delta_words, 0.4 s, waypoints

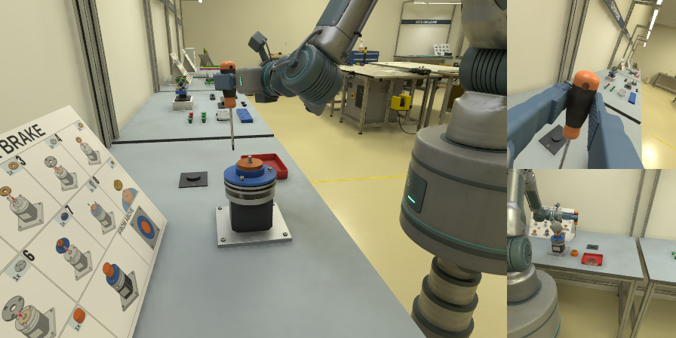R -42 85 727, -55 12 83, 83 -1 56, 31. Base. Camera 376, 0 38 92, 100 0 0

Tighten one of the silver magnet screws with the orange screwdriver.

R left 4 near 90 tipaway 7 ccw 14 tipleft 6 close 9 B500500500
